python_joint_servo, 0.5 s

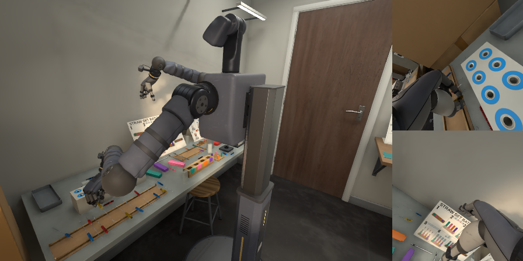R joints 96 10 -75 85 -121 96 -110, 586 38 438, 0 0 -100, 100 0 0, 96, tips 15 -12 123, 21 106 124, 4 106 125, -13 107 122, -28 104 102. L joints 7 53 -26 102 19 -104 112, 387 472 55, -11 0 -99, 2 -100 0, 0, tips 15 -35 124, 16 -56 126, 6 -44 71, -10 -40 64, -22 -39 57. Torso joints 802. Base. Camera -343 685 603, 61 -73 -32, -76 -65 1
right.servo_j([1.679, 0.170, -1.304, 1.488, -2.114, 1.672, -1.924])
right.gripper.move(0.096)
right.move_thumb(0.015, -0.012, 0.123)
right.move_index(0.021, 0.106, 0.124)
right.move_middle(0.004, 0.106, 0.125)
right.move_ring(-0.013, 0.107, 0.122)
right.move_little(-0.028, 0.104, 0.102)
left.servo_j([0.115, 0.929, -0.456, 1.777, 0.337, -1.820, 1.961])
left.gripper.move(0.000)
left.move_thumb(0.015, -0.035, 0.124)
left.move_index(0.016, -0.056, 0.126)
left.move_middle(0.006, -0.044, 0.071)
left.move_ring(-0.010, -0.040, 0.064)
left.move_little(-0.022, -0.039, 0.057)
torso.move(0.802)
base.move(0.000, 0.000, 0.000)

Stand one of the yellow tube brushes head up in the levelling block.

left.servo_j([0.072, 1.014, -0.332, 1.949, 0.489, -1.797, 1.892])
left.move_thumb(0.015, -0.037, 0.123)
left.move_index(0.016, -0.054, 0.125)
left.move_middle(0.006, -0.043, 0.072)
left.move_ring(-0.010, -0.041, 0.064)
